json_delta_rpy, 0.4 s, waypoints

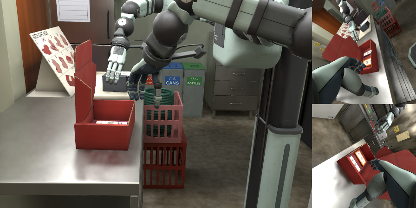R 475 -20 981, 18 -2 -98, 5 100 -1, 81, tips 12 -30 90, 17 109 90, 3 110 91, -11 109 89. L 367 327 1022, 0 0 -100, -53 85 0, 62, tips 13 -2 104, 18 -76 105, 3 -77 105, -10 -77 102. Base. Camera 375 1040 1244, -4 -95 -31, -100 3 2

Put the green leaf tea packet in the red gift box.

{"right": {"position": {"x": 2.8, "y": -44.2, "z": -0.4}, "rotation": {"roll": -0.1, "pitch": 0.1, "yaw": -6.8}, "thumb": {"thumb_x": 0.8, "thumb_y": -1.2, "thumb_z": -1.7}, "index": {"index_x": -0.1, "index_y": 1.0, "index_z": -0.8}, "middle": {"middle_x": 0.1, "middle_y": 0.6, "middle_z": -0.5}, "ring": {"ring_x": -0.2, "ring_y": 2.5, "ring_z": -2.0}}, "left": {"position": {"x": 0.1, "y": 0.3, "z": -0.1}, "rotation": {"roll": 0.1, "pitch": 0.0, "yaw": 0.0}, "thumb": {"thumb_x": -0.2, "thumb_y": 0.0, "thumb_z": 0.0}, "middle": {"middle_x": 0.0, "middle_y": -0.1, "middle_z": 0.0}, "ring": {"ring_x": 0.4, "ring_y": 0.3, "ring_z": -0.1}}}
